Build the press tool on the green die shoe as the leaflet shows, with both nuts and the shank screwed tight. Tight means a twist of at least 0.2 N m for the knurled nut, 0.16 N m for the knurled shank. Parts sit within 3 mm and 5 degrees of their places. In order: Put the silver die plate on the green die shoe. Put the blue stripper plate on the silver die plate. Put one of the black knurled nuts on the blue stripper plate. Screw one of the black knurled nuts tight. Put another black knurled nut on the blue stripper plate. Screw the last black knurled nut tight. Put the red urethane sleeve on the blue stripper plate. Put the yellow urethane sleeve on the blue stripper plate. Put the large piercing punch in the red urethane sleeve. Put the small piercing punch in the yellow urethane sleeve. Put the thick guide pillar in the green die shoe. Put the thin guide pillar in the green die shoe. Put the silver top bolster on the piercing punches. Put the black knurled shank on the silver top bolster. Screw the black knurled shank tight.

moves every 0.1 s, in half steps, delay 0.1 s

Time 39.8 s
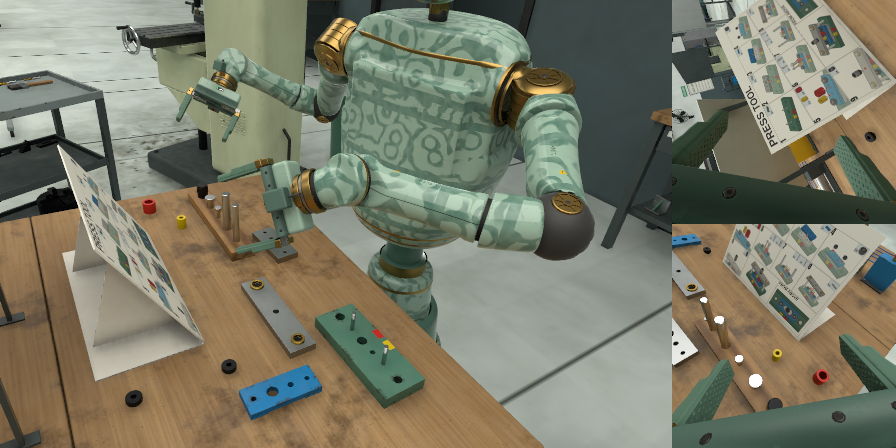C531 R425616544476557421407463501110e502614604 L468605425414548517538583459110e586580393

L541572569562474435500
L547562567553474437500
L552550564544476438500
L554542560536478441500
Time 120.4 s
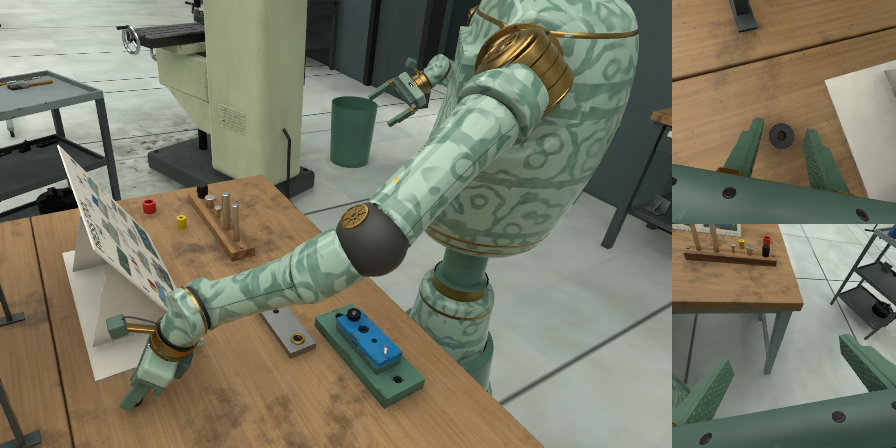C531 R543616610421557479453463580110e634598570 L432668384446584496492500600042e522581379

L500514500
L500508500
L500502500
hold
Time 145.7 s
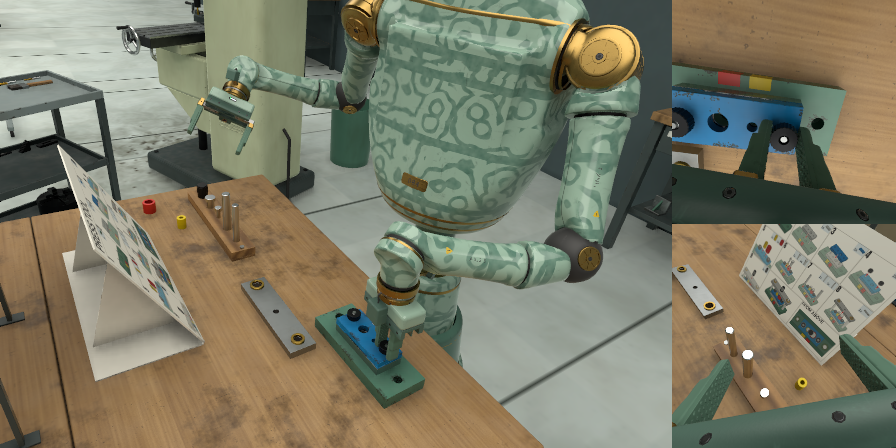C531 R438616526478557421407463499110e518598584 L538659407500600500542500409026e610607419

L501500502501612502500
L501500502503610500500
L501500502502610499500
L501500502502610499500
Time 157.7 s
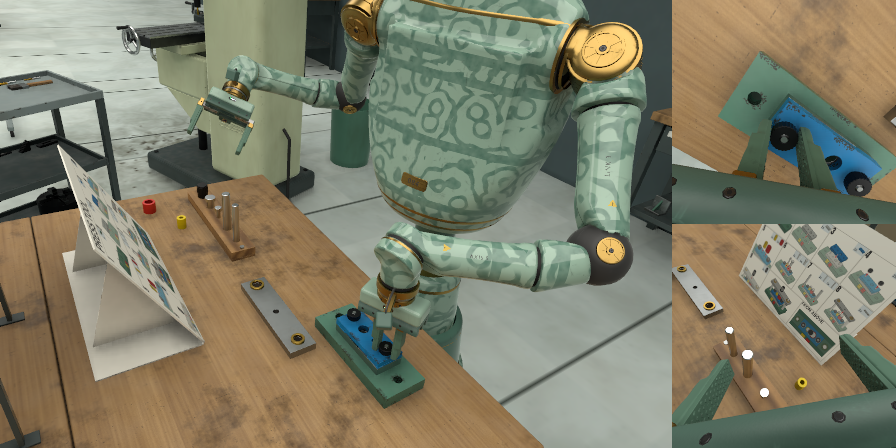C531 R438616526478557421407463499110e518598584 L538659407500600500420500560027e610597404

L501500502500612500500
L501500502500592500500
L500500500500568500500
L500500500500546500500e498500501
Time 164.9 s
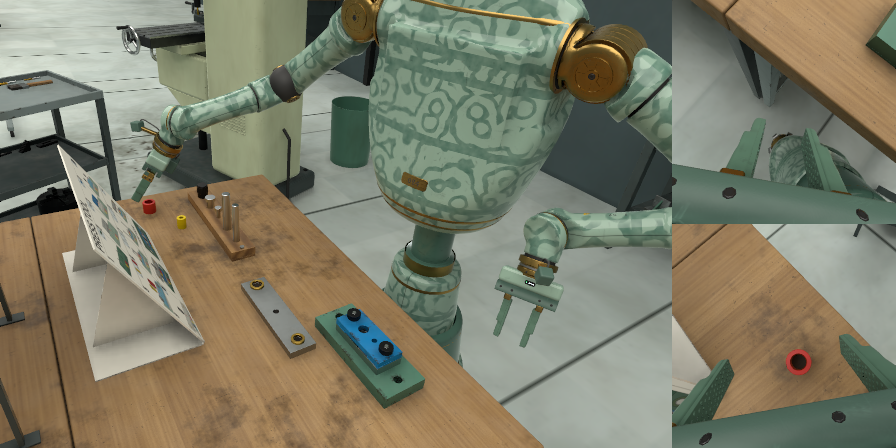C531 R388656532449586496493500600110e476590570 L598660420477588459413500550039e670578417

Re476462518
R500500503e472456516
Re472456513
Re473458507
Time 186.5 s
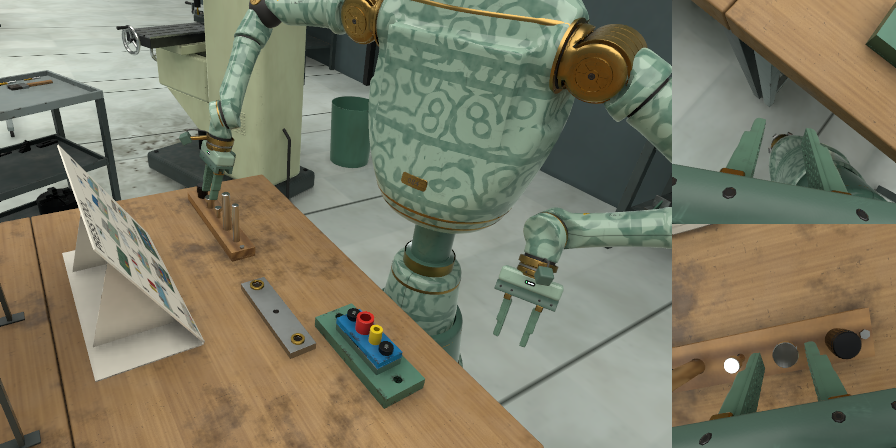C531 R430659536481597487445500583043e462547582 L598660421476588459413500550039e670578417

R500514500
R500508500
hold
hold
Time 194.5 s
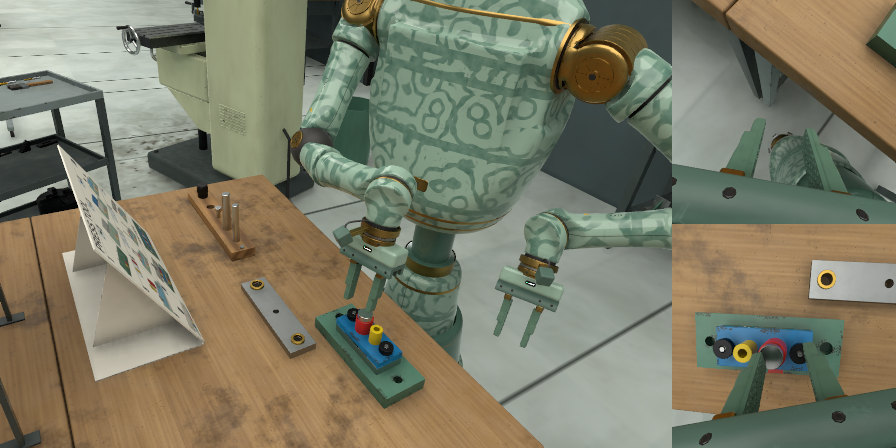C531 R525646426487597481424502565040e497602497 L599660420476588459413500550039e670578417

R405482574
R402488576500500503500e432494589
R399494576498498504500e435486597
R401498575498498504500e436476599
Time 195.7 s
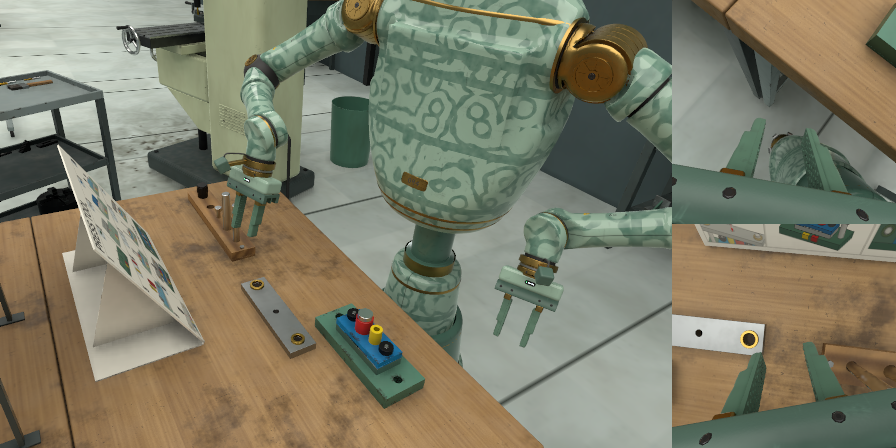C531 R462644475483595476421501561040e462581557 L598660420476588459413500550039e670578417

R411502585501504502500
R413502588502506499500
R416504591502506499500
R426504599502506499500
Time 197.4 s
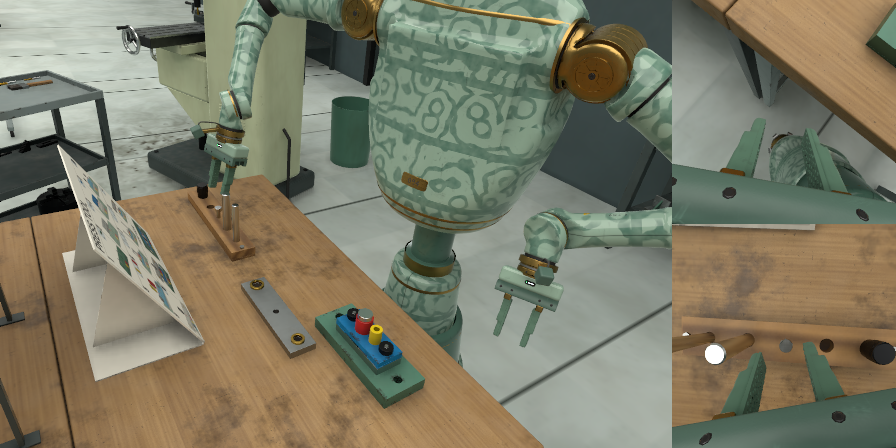C531 R439649523481596479424500565034e461541582 L598660420476588459413500550039e670578417

R496542498
R499538498
R502528499
R502520499
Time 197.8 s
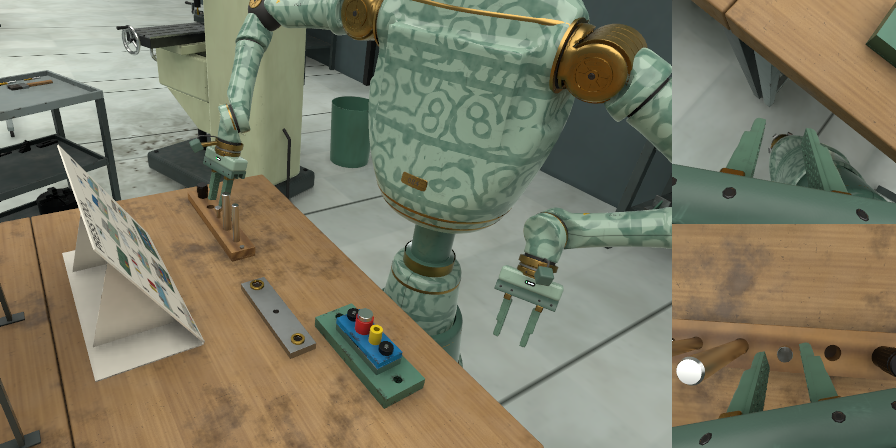C531 R438657523482596479424500565033e461550581 L598660421477588459413500550039e670578417

R500516500
R500510500
R500504500
hold
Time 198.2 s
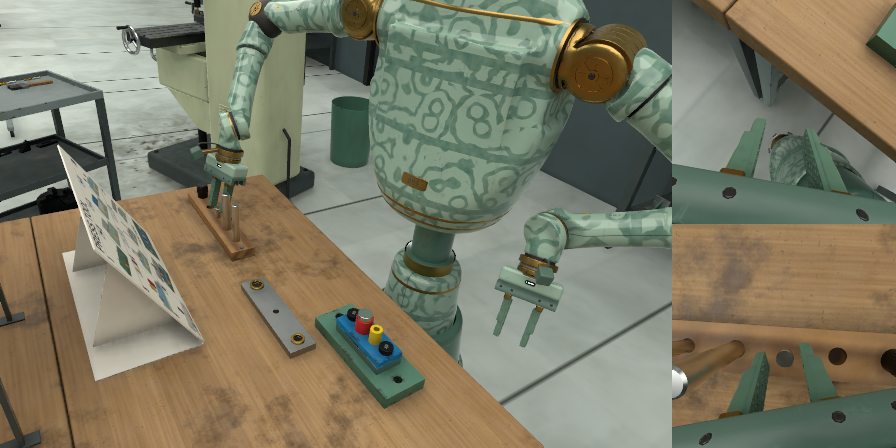C531 R439661523482596479424500566033e461553580 L598660420477588459413500550039e670578417

hold
R500500500502500499476
hold
hold
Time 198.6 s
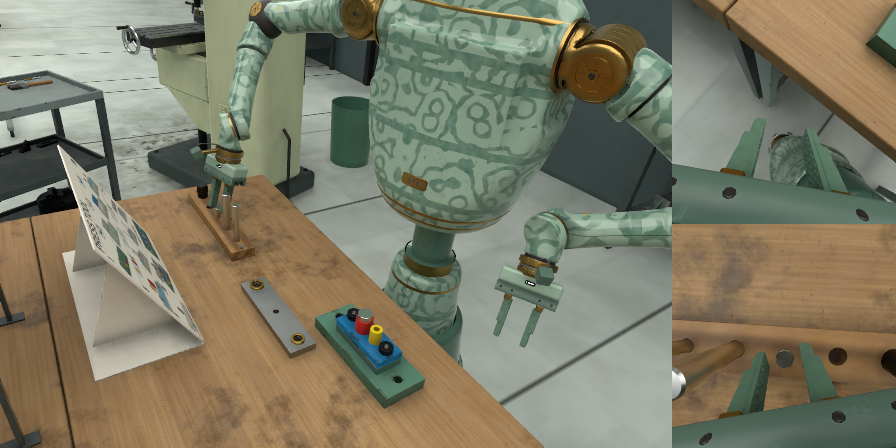C531 R439661523482596480424500565021e461553580 L598660420477588459413500550039e670578417

hold
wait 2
R500478500
R499458498
R488454487500496500500
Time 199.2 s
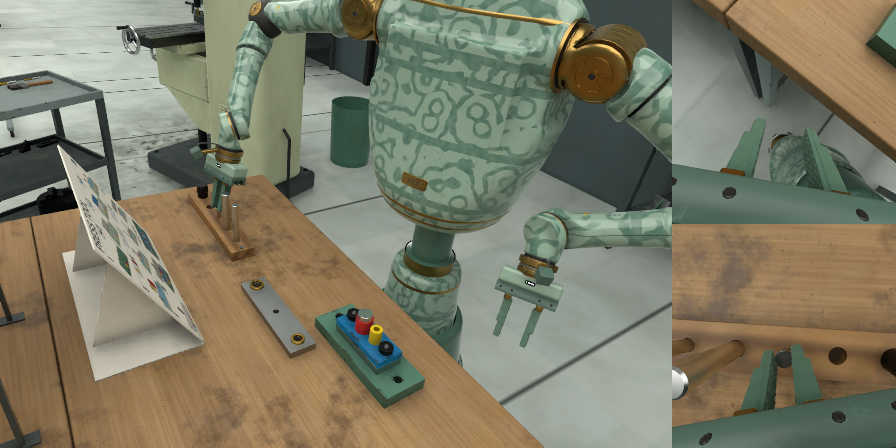C531 R439660523482596480425500566016e461552580 L598660421477588459413500550039e670578417

R475456469500494500500
R468456439500490500500
R470452411500486500500
R489452394500484500500
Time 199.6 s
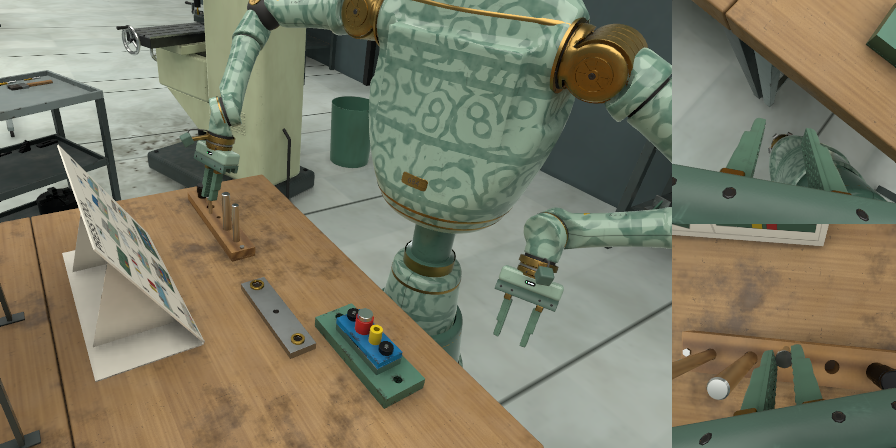C531 R434650516483596479421500562016e460549579 L598660421476588459413500550039e670578417

R516454389500482500500
R540456392500482500500
R555460396500484500500
R567466402500484500500
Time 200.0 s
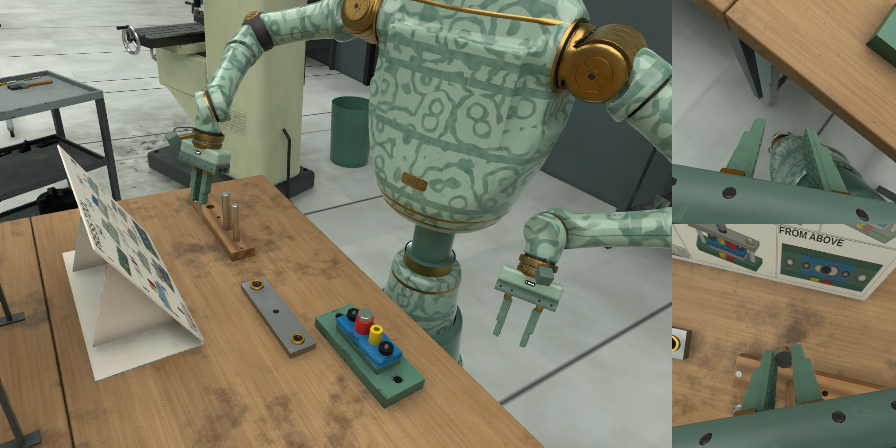C531 R436639492486596477414500551016e458561571 L598660420477588459413500550039e670578417

R575470406500484500500
R582474408498482501500
R585476413498482501500
R590478417500484500500
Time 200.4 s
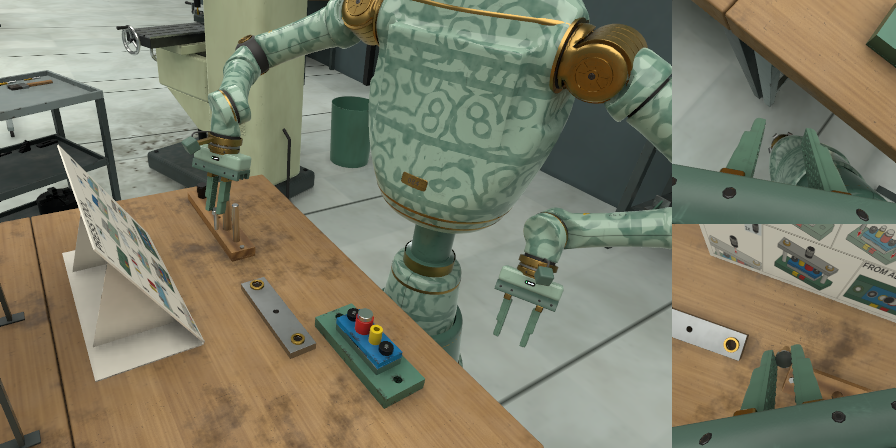C531 R452633471489596475408499540016e456572557 L598660420477588459413500550039e670578417

R593482420499484498500
R594484422499482498500
R598486424500482500500
R600490427500482500500
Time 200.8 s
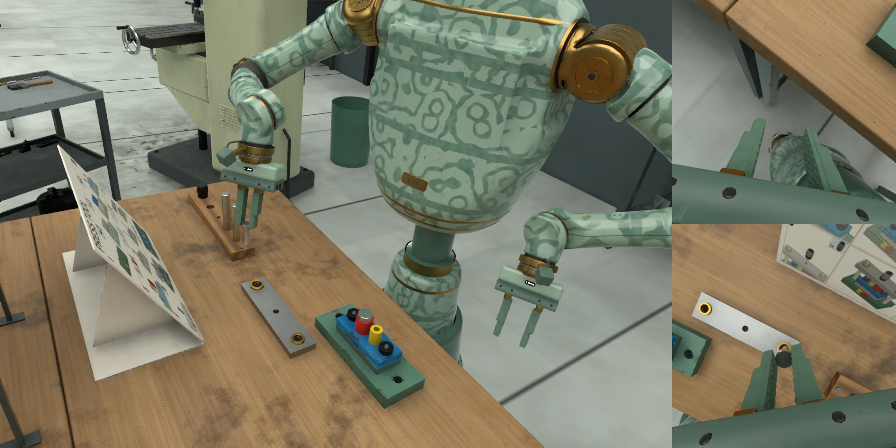C531 R472629453492596474404500527016e458581538 L598660420477588459413500550039e670578417

R601494429499484498500e535530402
R603496430499484498500e544528404
R604498432500482500500e548520406
R603502435498482501500e554516411
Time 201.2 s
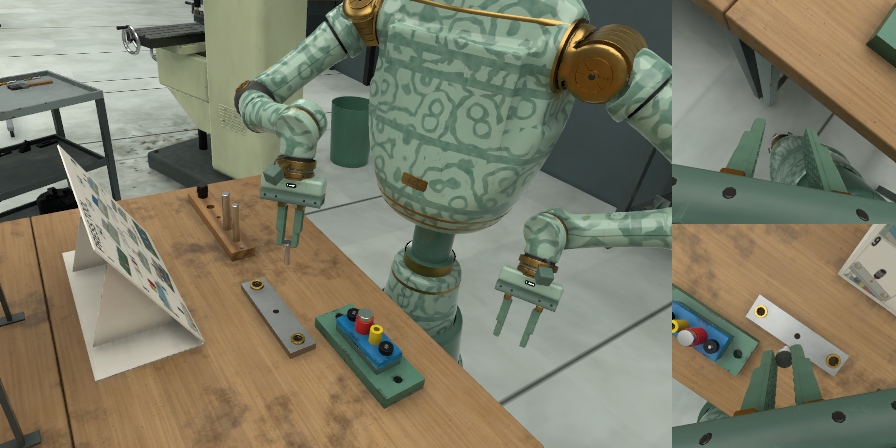C531 R494627437496596473401500515016e465587516 L598660420477588459413500550039e670579417

R606508438497484500500e560514416
R608516441499484498500e568514423
R603522445499482498500e572512433
R593532454497484500500e568512451
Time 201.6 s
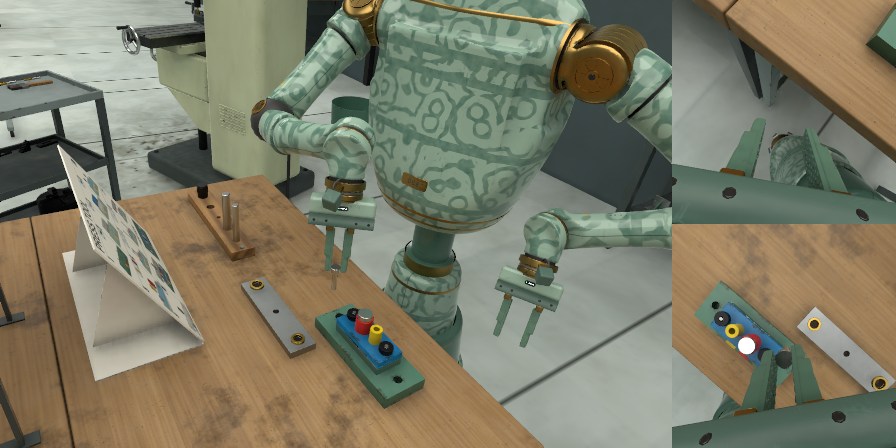C531 R517629423499596473400500502016e478590497 L598660420477588459413500550039e670578417

R575536467497488500500e558512465
R550534481499490498500e540512481
R530528490499494498500
R512514496
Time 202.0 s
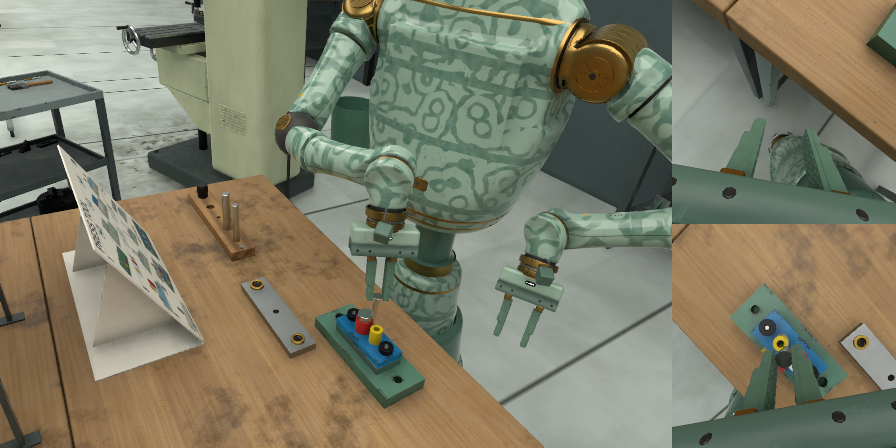C531 R534636415502596473400500492016e490592488 L599660420476588459413500550039e670578417

R503504500
hold
hold
R498500501
R497502500
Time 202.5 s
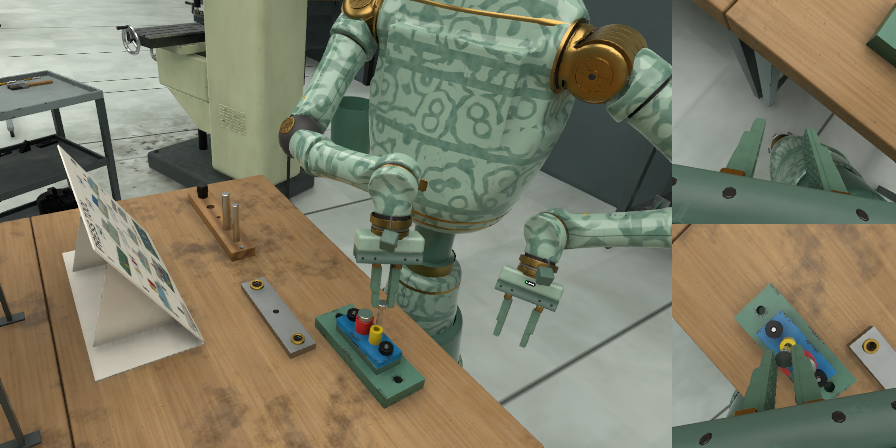C531 R536638414503596472400500491016e492593488 L598660420476588459413500550039e670578417

R496506501
R497508500
R498510501
R500510500
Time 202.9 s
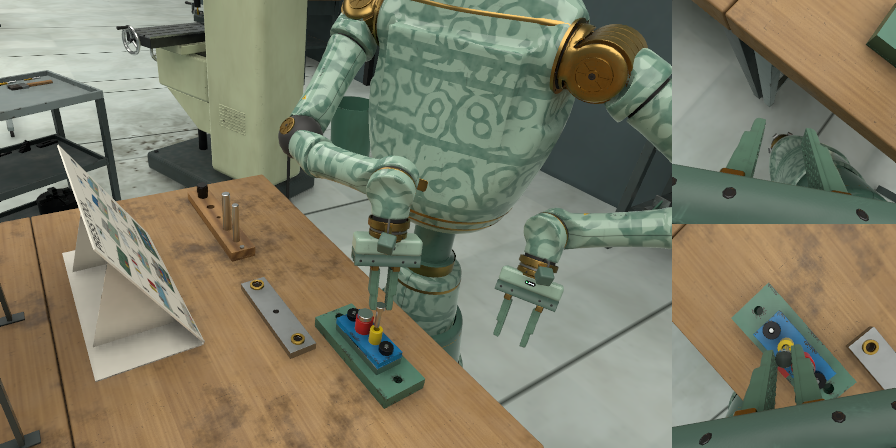C531 R535640414503596472400500491016e492593488 L598660420477588459413500550039e670578417

R500510500
R501510502
R501510502
R500510500
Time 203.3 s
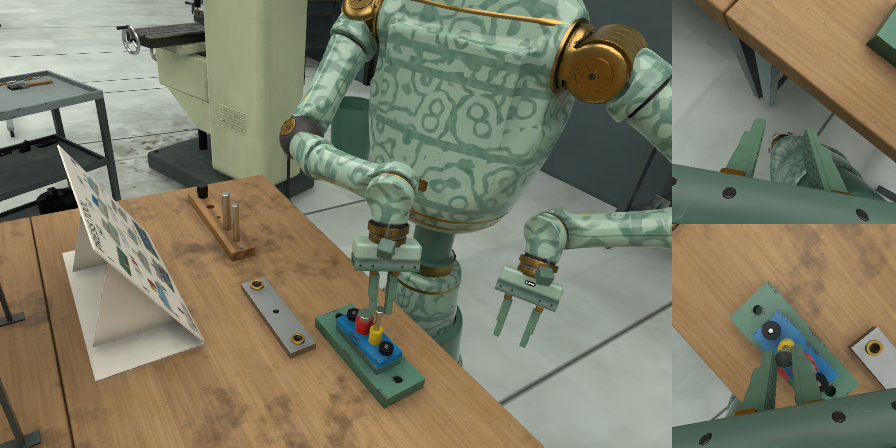C531 R536642414503596472400500491016e492594489 L598660420476588459413500550039e670578417

R500510500
R498510501
R498510501
R498510501
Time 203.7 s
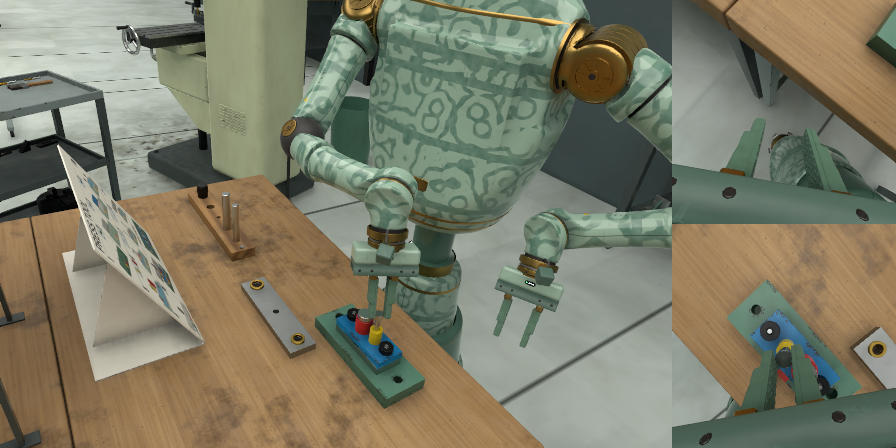C531 R535645414503596472400500491016e493594489 L598660420476588459413500550039e670578417

R501510502
R501510502
R500510500
R498510501
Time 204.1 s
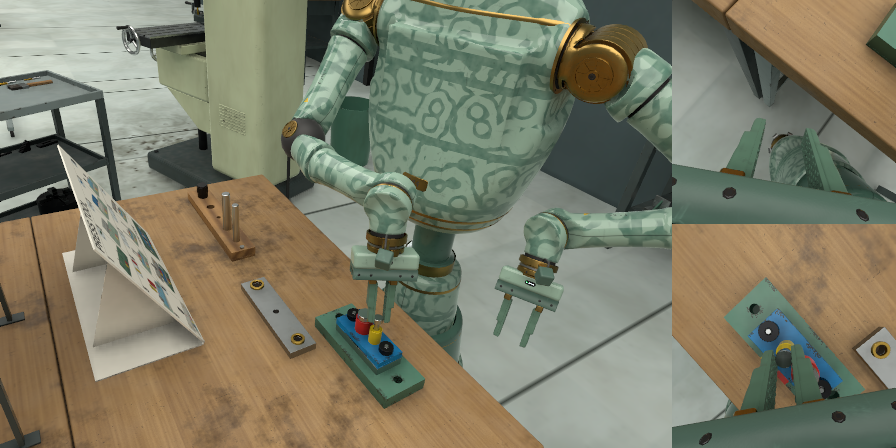C531 R535647414503596472400500491016e493595490 L598660420476588459413500550039e670578417

R500510503
R501510502
R500510500
R500510500
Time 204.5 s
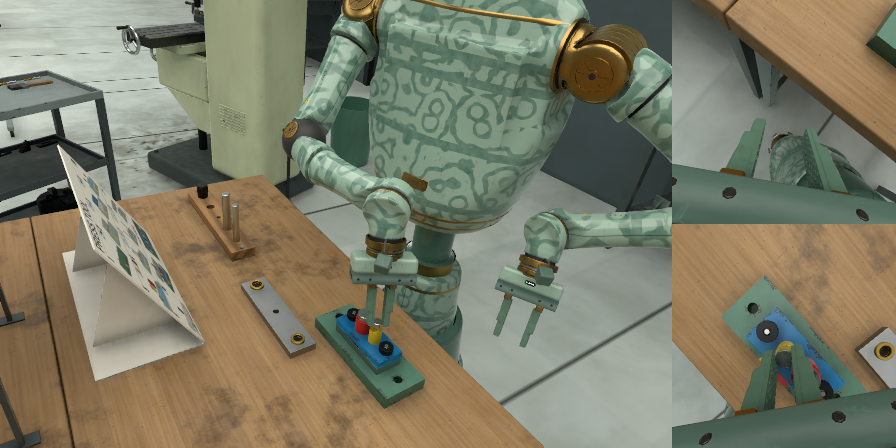C531 R536650415503596472400500491016e493596490 L598660420476588459413500550039e670578417

R500508500
R500504500
hold
hold
R498500501500500500514
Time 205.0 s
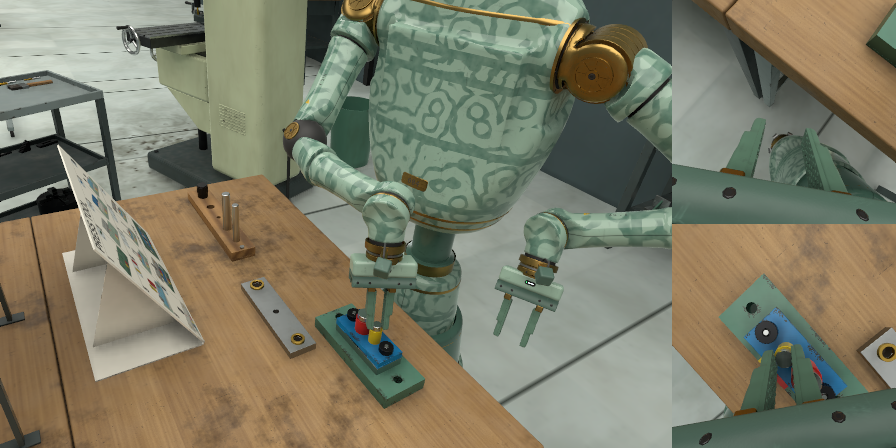C531 R536651414503596472400500491016e494596490 L598660420476588459413500550039e670578417

hold
hold
hold
R500488503
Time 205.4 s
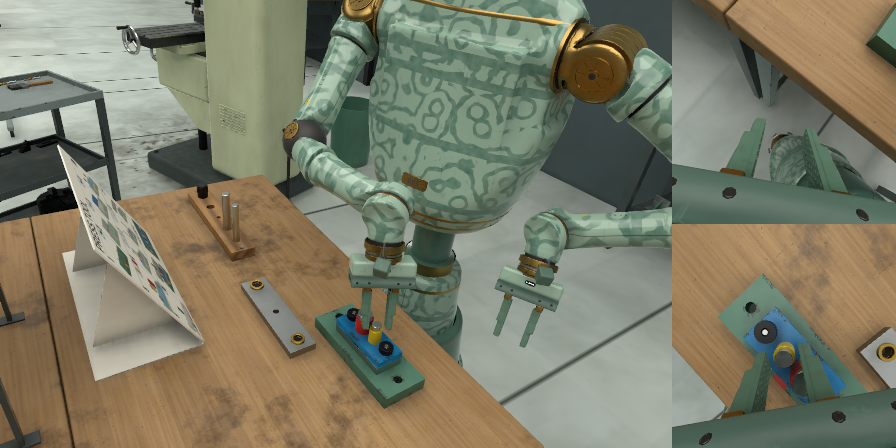C531 R535651415503596472400500491030e494596490 L598660420476588459413500550039e670578417

R496470505500502500500
R479458523497508500512
R453458551497514500500
R434464573497518500500e440508571
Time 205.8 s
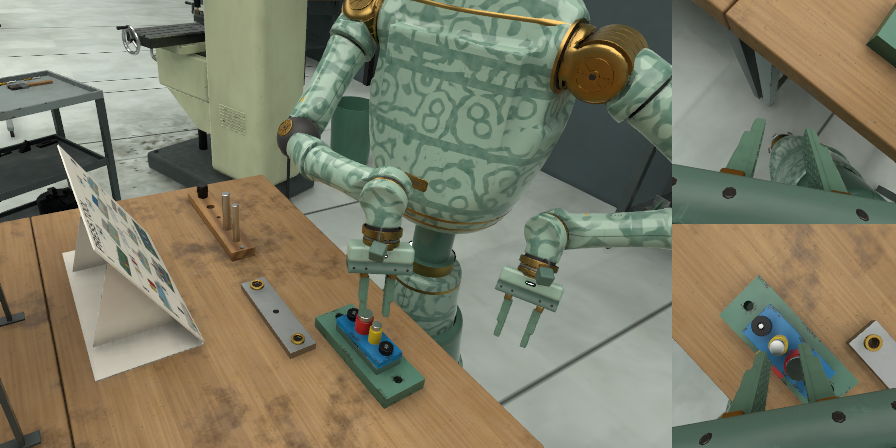C531 R532644418502596471400500495042e490595492 L599660420476588459413500550039e670578417

R424468583494520499500e438506588
R420474588494520499500e435498594
R420478588496520501500e439492596
R418480587497522502500e446484599
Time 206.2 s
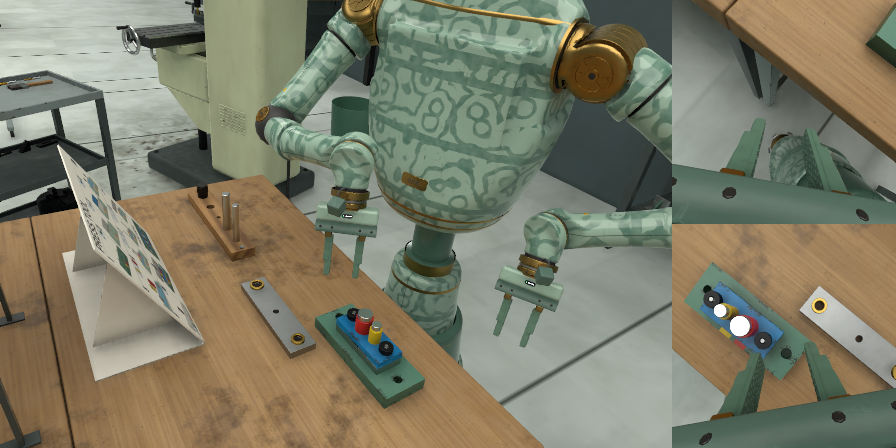C531 R515638436498594467401501510042e476596510 L598660420476588459413500550039e670578417

R418482587497522502500
R417484590496522501500
R417486590496522501500
R416488588496522501500
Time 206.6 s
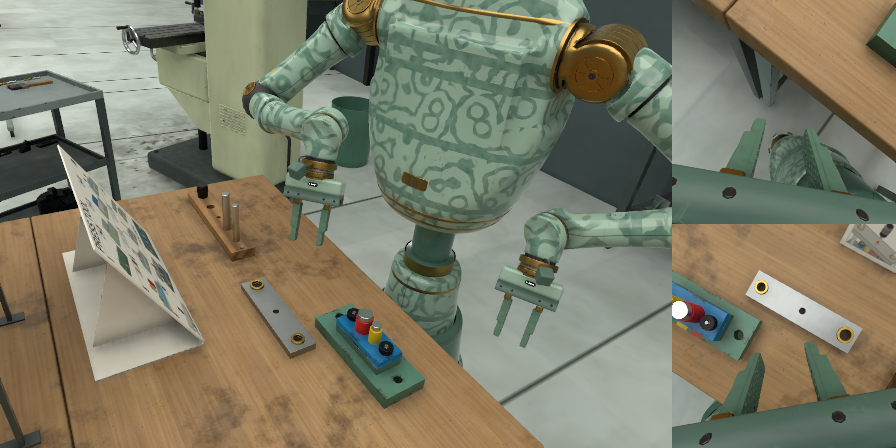C531 R497634455491593464403501526042e465591533 L598660420476588459413500550039e670578417

R417490590495520504500
R419490589495520504500
R417492590495522504500
R416494588497522502500
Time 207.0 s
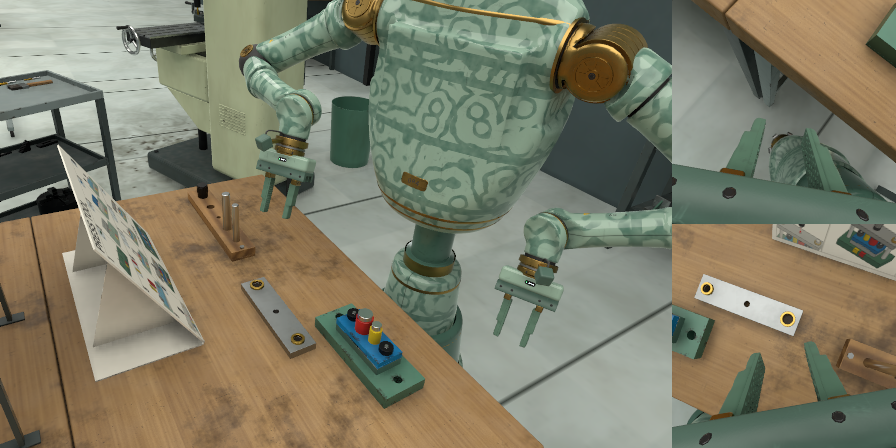C531 R479631475483591462409500541042e459576558 L598660420476588459413500550039e670578417

R416498588497520502500
R416502588495520504500
R419506589495520504500
R425510584495520504500
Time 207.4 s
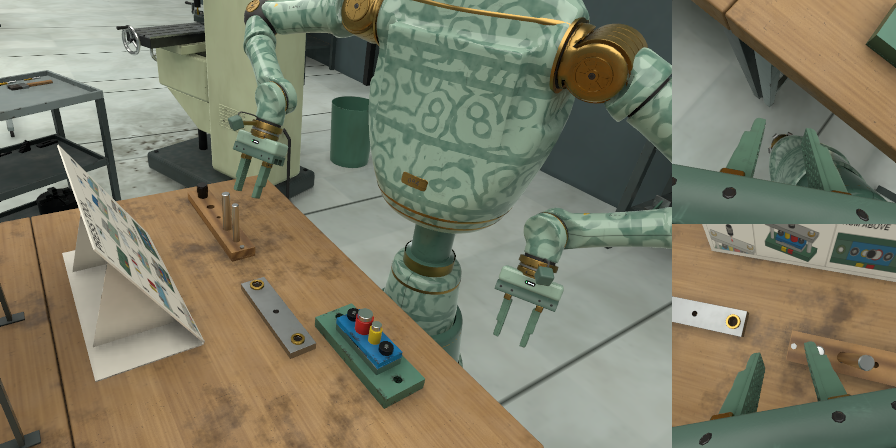C531 R461631494475589463417500555042e459553577 L598660420476588459413500550039e670578417

R436516572495518504500
R450520554497514502500
R467520536498508501500
R483514520498504501500
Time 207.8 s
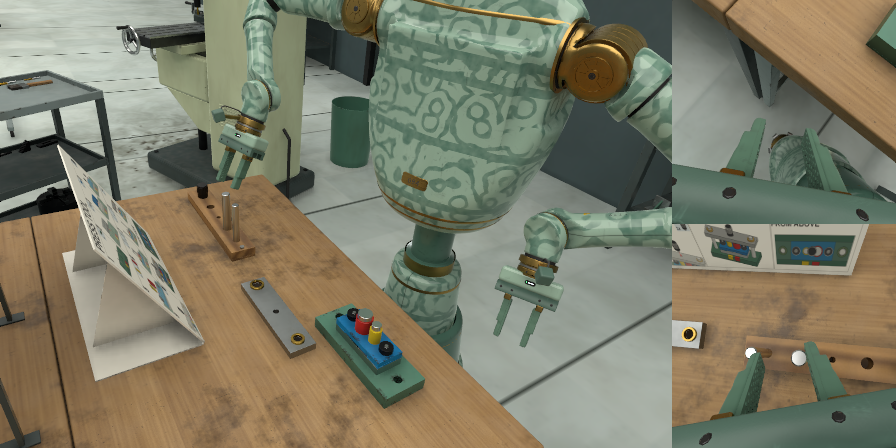C531 R448635508469588463424500564042e461538582 L598660420476588459413500550039e670578417

R493506508
hold
hold
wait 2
R496518495500500500493
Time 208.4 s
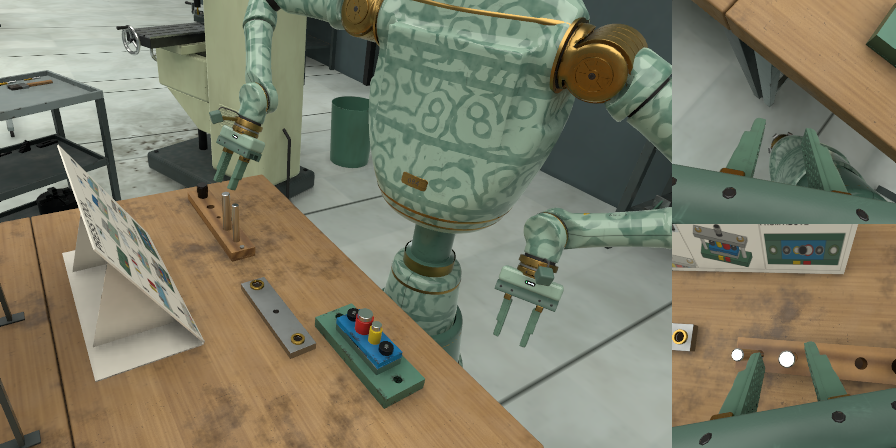C531 R446637510468587463424500565042e462538583 L598660420476588459413500550039e670578417

R494538492
R495548494
R498548497
R502538499
